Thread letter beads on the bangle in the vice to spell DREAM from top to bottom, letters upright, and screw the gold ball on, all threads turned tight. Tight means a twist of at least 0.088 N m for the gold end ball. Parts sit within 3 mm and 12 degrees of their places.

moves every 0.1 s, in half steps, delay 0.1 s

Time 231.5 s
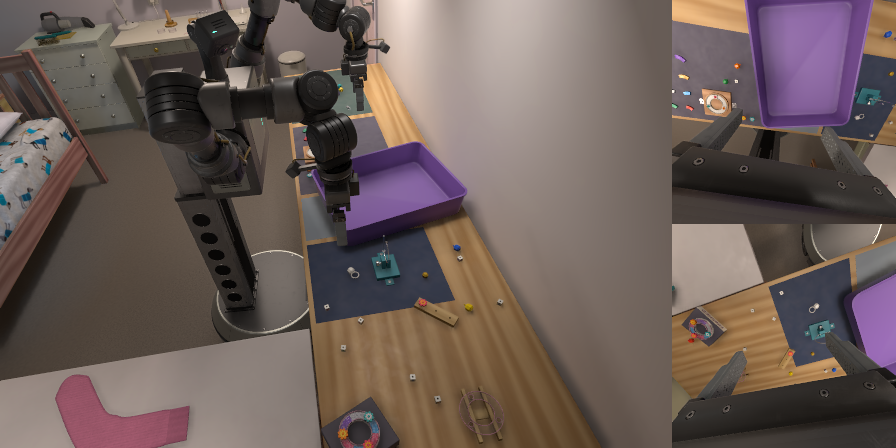C543 R494649413500600500495500600110e430574411 L510640539500600500505500400110e453562584

hold
B500500503
B500500510
B500500521
R501500503 L501500503 B500500533
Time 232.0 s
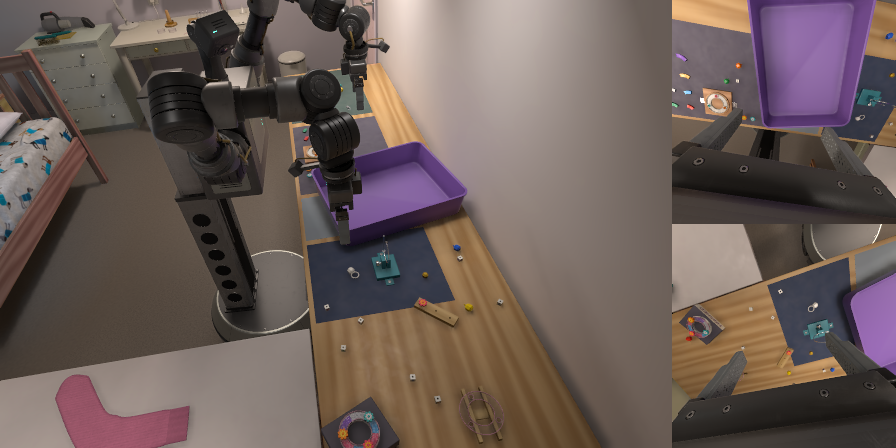C543 R496649414500600500493500600110e431574412 L510640541500600500507500400110e453562585

B500500543
R502498505 L500500504 B500500551
B500500558
B500500565
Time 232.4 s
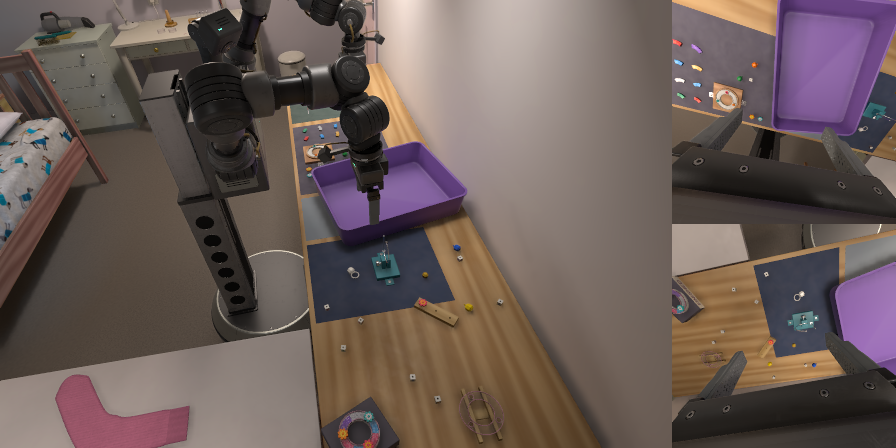C543 R512649430500600500480500598110e446574417 L508640556500600500520500402110e446562592

R501500503 L499500502 B500500571
B500500574
B500500577
L499500502 B500500580
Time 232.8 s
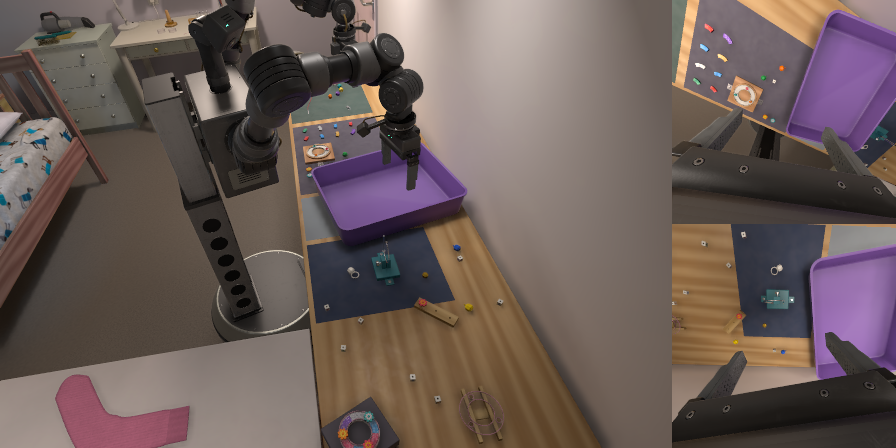C543 R533649458500600500459500591110e471574431 L501640580500600500541500409110e434562601

B500500580
B500500578
B500500574
L498498499 B500500571
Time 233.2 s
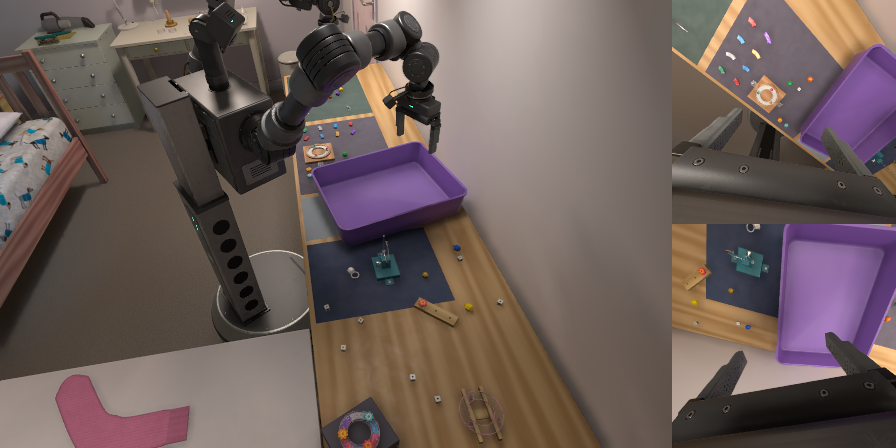C543 R548649493500600500439500579110e494574451 L488640605500600500562500421110e417562609

B500500563
B500500557
B500500550
R499500497 L501500498 B500500540
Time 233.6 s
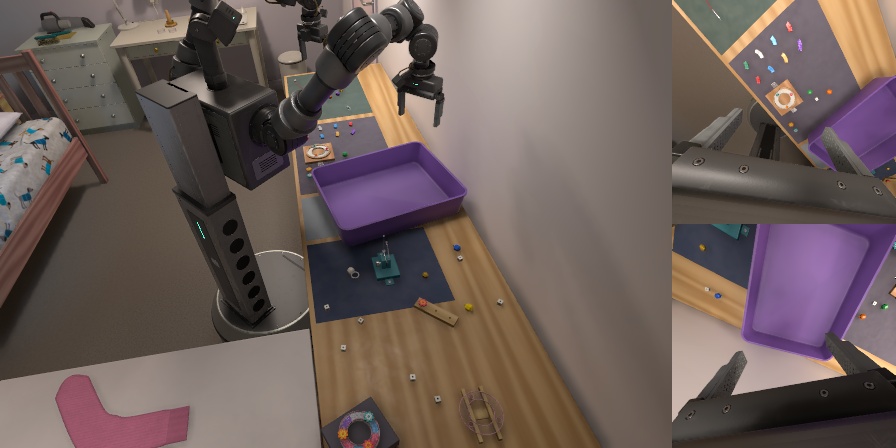C543 R553649522500600500425500566110e509574473 L473640621500600500575500434110e403562611

B500500530
R500500496 B500500520
B500500510
R502500496 L502500496 B495500503
